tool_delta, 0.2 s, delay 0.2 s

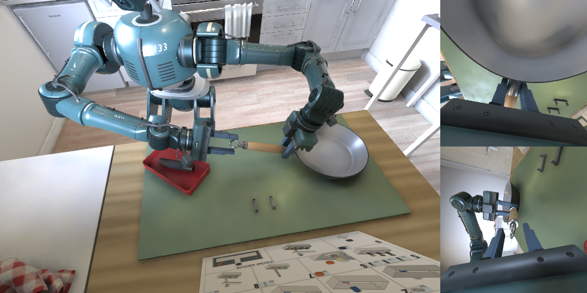R 15 493 388, 96 27 5, -23 89 -40, 39. L 181 543 395, -28 96 -1, 4 0 -100, 26. Base. Camera 1415, -3 79 61, 100 4 0

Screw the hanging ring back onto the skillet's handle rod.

R500500499500500402503 L500500500500500500474 B500500500
